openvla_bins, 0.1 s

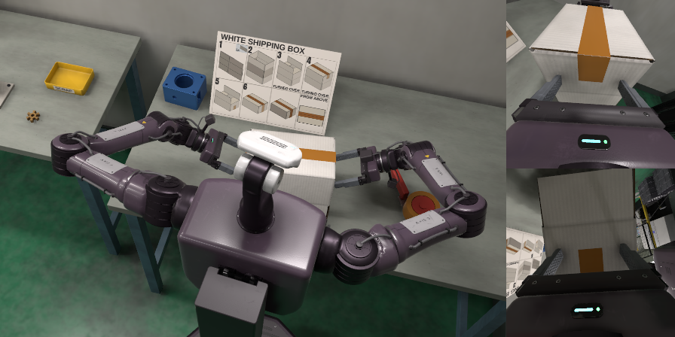R 257 7 1742, -93 20 31, -11 67 -74, 110. L -37 -26 1756, 88 40 24, -10 67 -74, 110. Base. Camera 1639, 3 -55 -84

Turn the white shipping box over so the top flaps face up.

128 128 127 113 123 135 255 128 127 127 111 130 123 254 128 128 128
